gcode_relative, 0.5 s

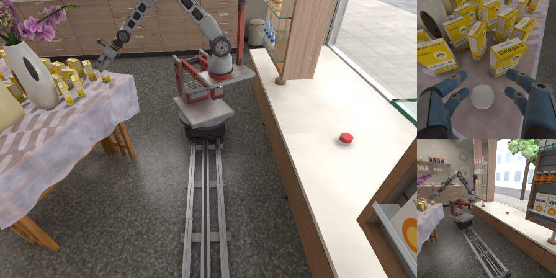R 85 -710 467, -24 -72 -65, -95 31 0, 69, tips 18 -42 147, 18 43 146, -18 43 147, -18 -43 147. Base. Camera 1614 -688 1035, -69 30 -66, 44 90 -4

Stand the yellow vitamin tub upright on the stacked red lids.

G91 G1 X5.5 Y0.2 Z-26.9 A0.0 B0.0 C0.5 S64.6
M100 (thumb) 0.0 3.7 0.0
M100 (index) 0.0 -4.2 -0.2
M100 (middle) 0.0 -4.2 -0.2
M100 (ring) 0.0 3.4 0.8
